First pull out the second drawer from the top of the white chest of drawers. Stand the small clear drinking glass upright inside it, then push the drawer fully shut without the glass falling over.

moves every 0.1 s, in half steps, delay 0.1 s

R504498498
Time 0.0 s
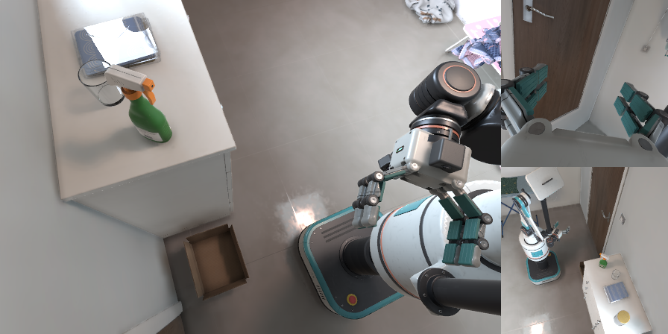C570 R555589257464507407593503464120e631497279

R502502498e498506500
R502516500e498518500
R502532500e494532504
R502544500e487542509
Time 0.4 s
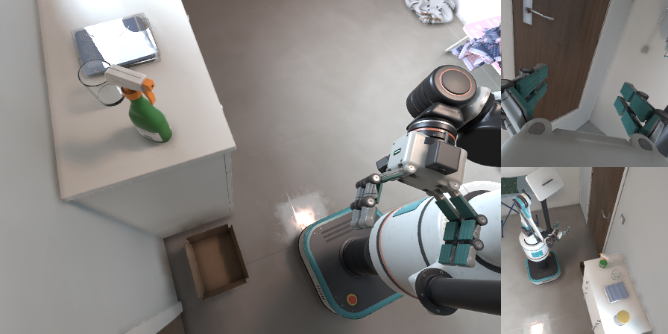C570 R555592257464507407593503464120e630498280

R504548498e489544507
R504542498e496542504
R502536498e502540498
R504532498e508538495
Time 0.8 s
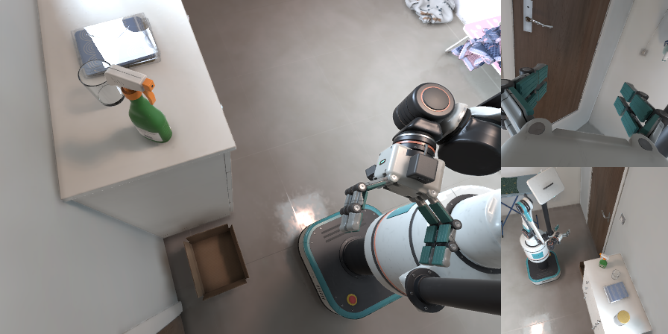C570 R555603257464507407593503464120e628508281

R504522498e519534487
hold
hold
hold
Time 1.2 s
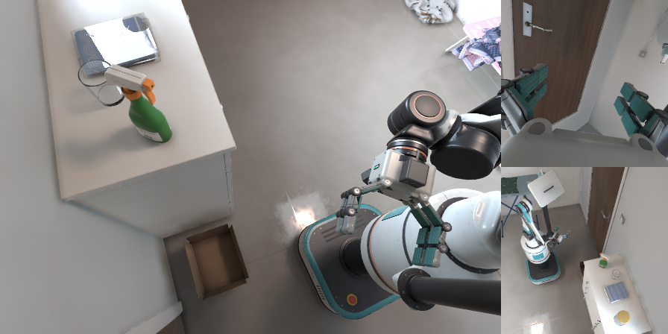C570 R555606257464507407593503464120e631515279

hold
hold
R502502506504500504500
R499506514506500506497
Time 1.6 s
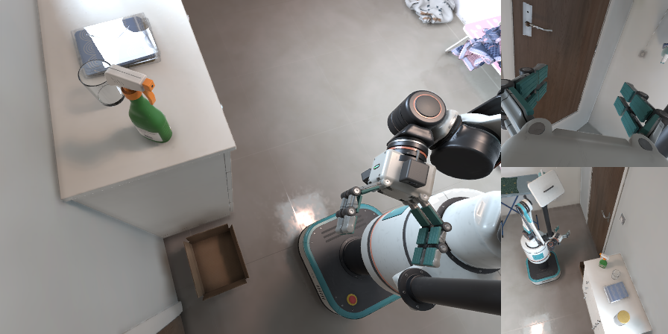C570 R555607257464507407593504464120e631514279

R496514528511502511500
R495522540517502517493
R494528548522502524500
R492534556526504526497
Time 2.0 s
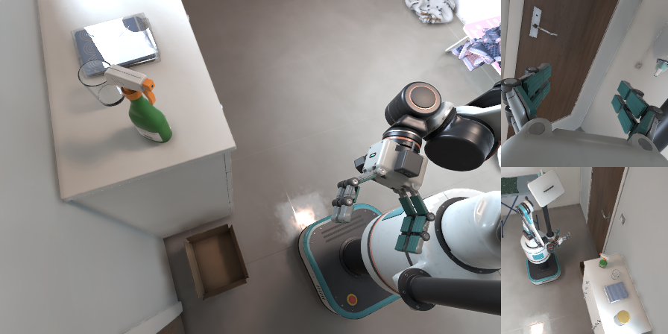C570 R553611265462512408592518464113e628515282

R491536560526502526500
R489536559526502526497
R488536557528502524500
R488536555528500524497
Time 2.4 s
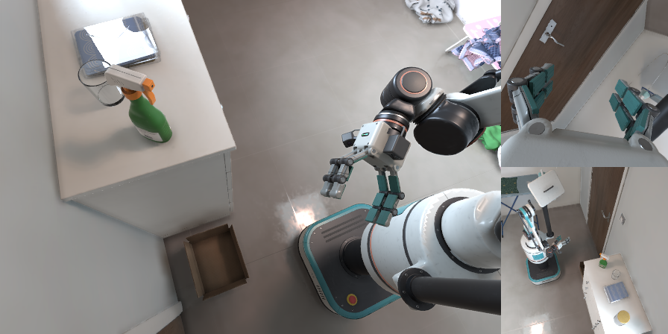C570 R551620278456522413585543468106e624517289

R486538557528498524500
R484540557528498524497
R484540557528498522500
R484540555530498522497
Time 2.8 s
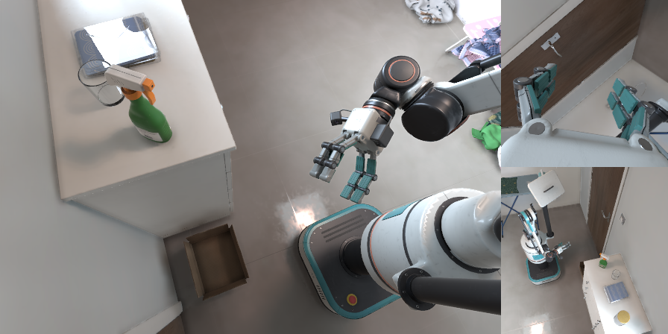C570 R547629291452531418575564481099e619519297

R482542555530496522500
R482542555530494522497
R480542555531494520500
R480542555531494520497
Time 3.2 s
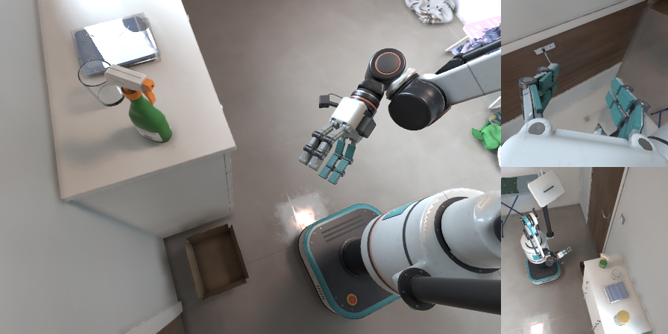C570 R542639304449540424562578499092e614523305

R478544552531494520500
R476546552531492518497
R476546552531492518500
R476546552531492518496
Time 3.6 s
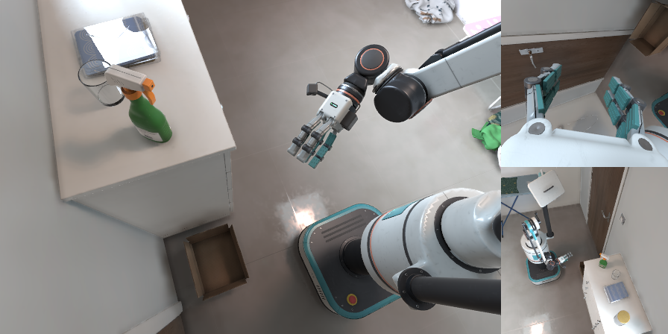C570 R537649316447549431549584522086e609528312

R474548552533490519500
R472548552533488517500
R472548550531488516497
R472548550531488516495
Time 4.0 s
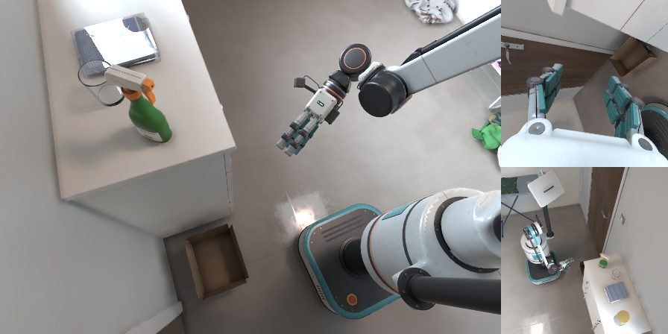C570 R530661328445557439534582545079e604534319

R472550550531488514500
R468550548533488513500
R468552548533486513500
R468552548531484512500
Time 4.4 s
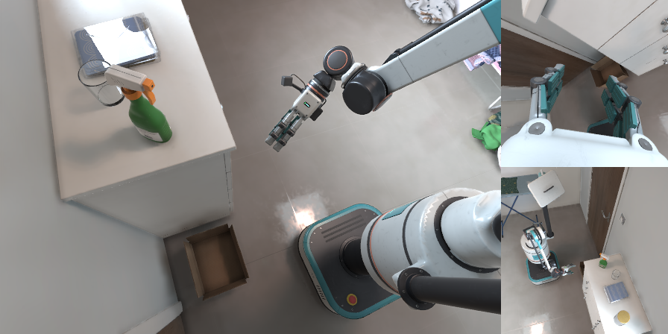C570 R523673339444564447519572567077e598541326

R466552550531484512500
R466554548531484512500
R466554546531484510500
R464554545531484508500
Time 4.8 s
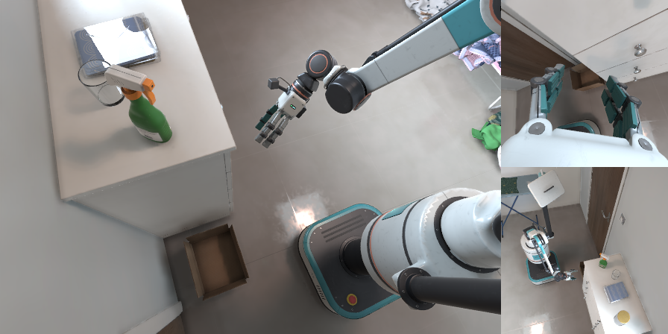C570 R515685350444570456503555583077e591550331

R462554545531482508500
R460556545531482508500
R460558545531482508500
R460556545532482506500
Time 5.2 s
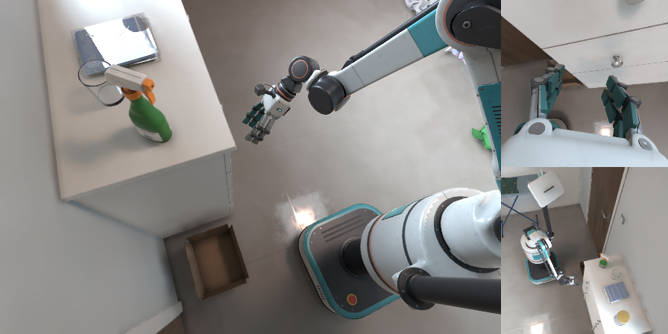C570 R506699360445576465487534593077e584560336

R460556545532480506500
R461556543532480504500
R465550537528484504500
R470542532522486504500
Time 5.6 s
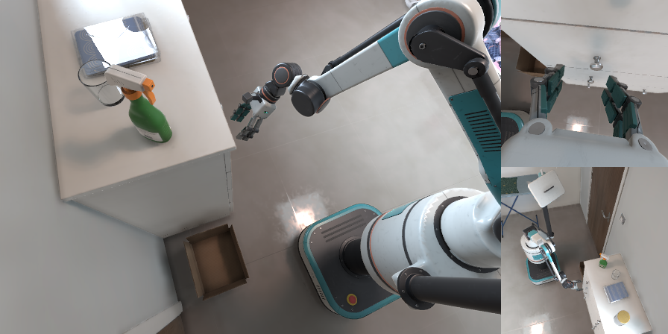C570 R496712370446581475471511595077e578572339

R480528523516490503500
R489514513510494503500
R498504504506498500500
R500498500
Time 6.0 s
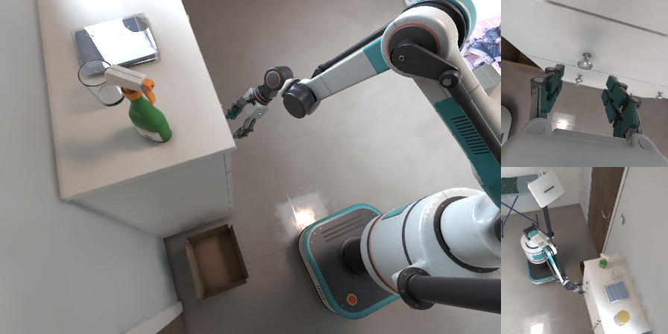C570 R492718375446582479465501594077e574579340

hold
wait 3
R502494500
R504492498
R504494498
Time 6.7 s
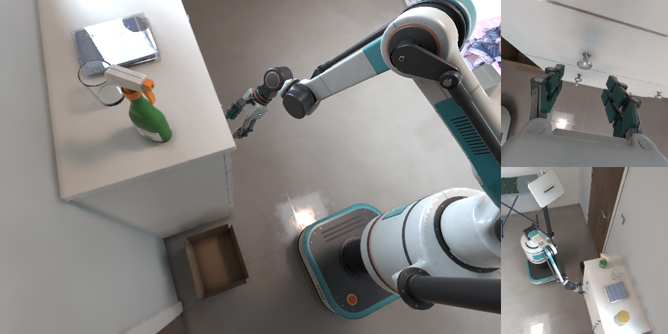C570 R492718375447582480465500594077e574579340

hold
hold
R496502498
R490508493
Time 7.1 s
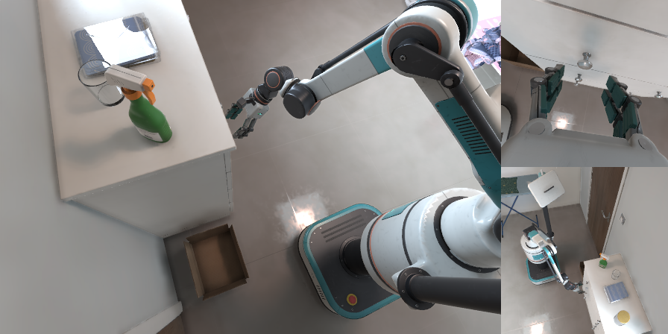C570 R492718375447582480465500594077e574579340

R483520489
R477530486
R473532486
R475530484
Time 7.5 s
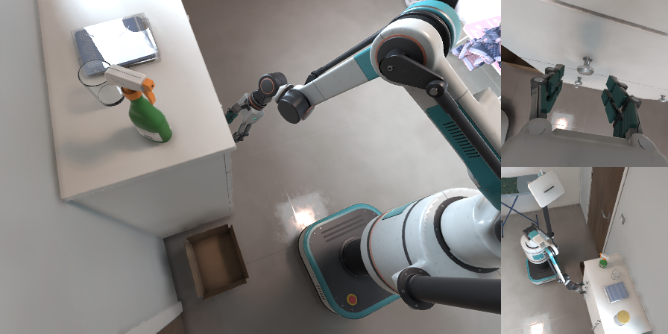C570 R488724372447582480465500594077e571584339

R481522487
R488512493
R496502498
hold
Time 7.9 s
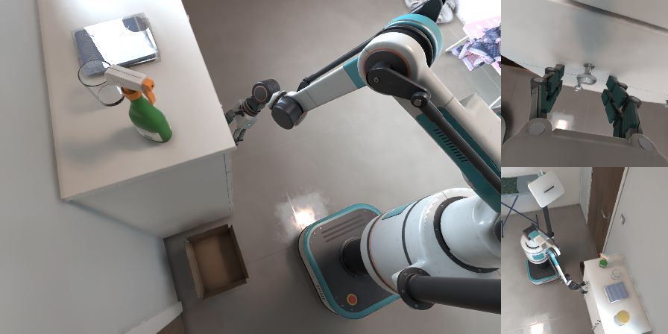C570 R484729370447582480465500594077e568589338

R502498500500500502460
R502498500500500502460
R502496498500500500460
R502496498500500500460
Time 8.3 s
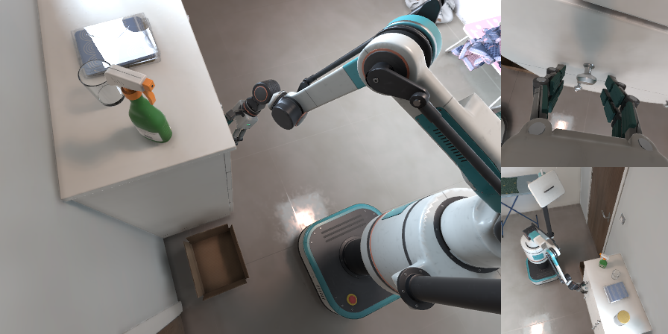C570 R484729370446582480465500594064e568590338

R502496500500500500460
R502496498500500500464
hold
hold
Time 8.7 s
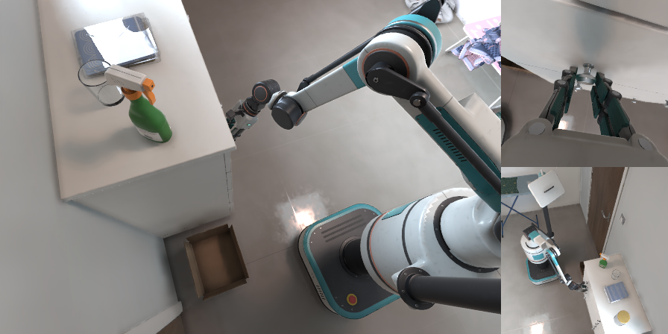C570 R484729370446582480465500594033e568590338

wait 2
R508496499
R516496503
R533496509
R553496516
R576496524
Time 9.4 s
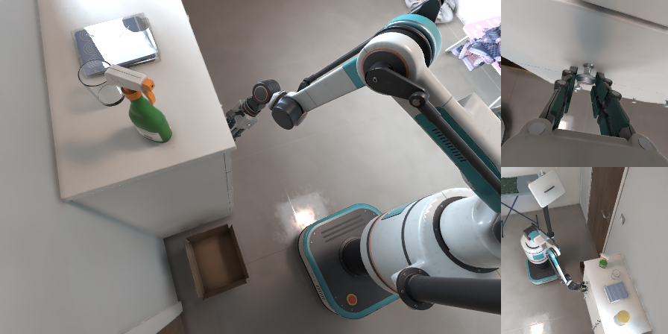C570 R484729371446582480465500594033e568589339

R596496531
R602496534
R602496534
R600496534
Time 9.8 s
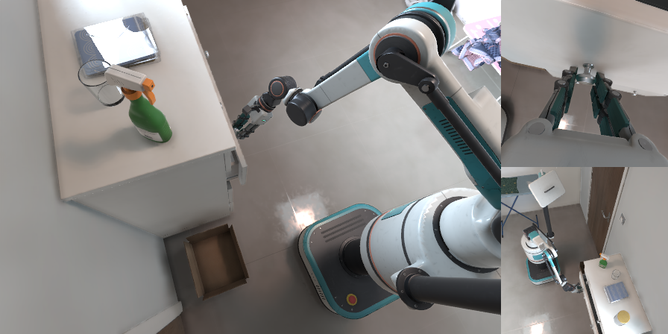C570 R499729376445581480465500594033e575587344

R600496534
R602496534
R602496534
R604496534
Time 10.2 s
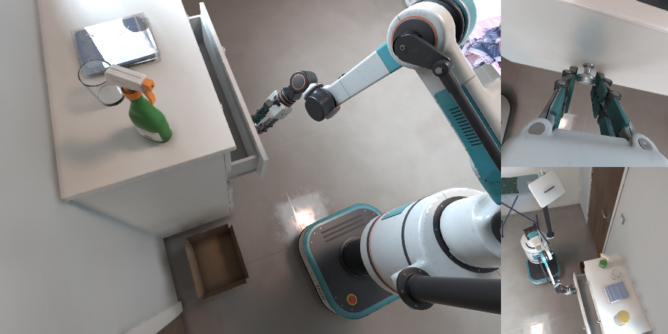C570 R516729383445581480465500594033e584585351

R602496534
R598496533
R592496531
R580496526
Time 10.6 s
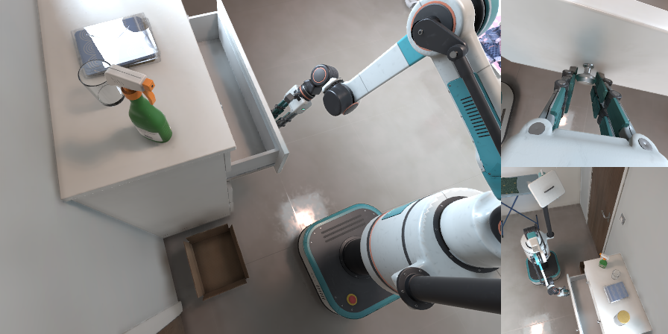C570 R534729389445581479465500594033e595584358

R567496521
R549496514
R537496511502500496537
R528496506
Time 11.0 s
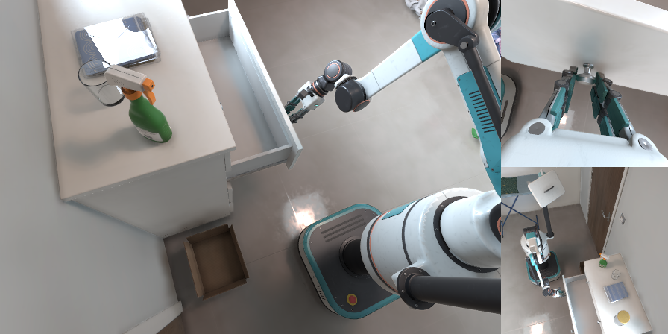C570 R545729393445581479465500594033e601584361

hold
hold
R498498498
R498498498
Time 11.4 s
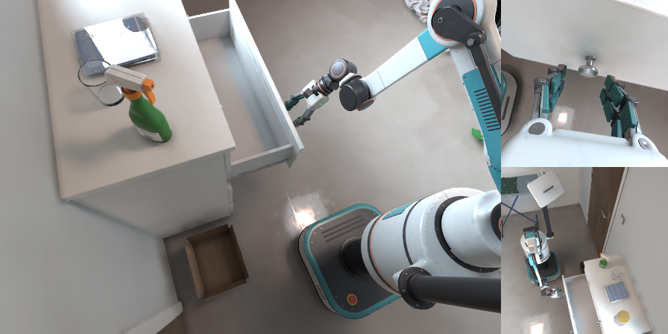C570 R549729394446582480465500594070e603583361

hold
hold
hold
R504484500
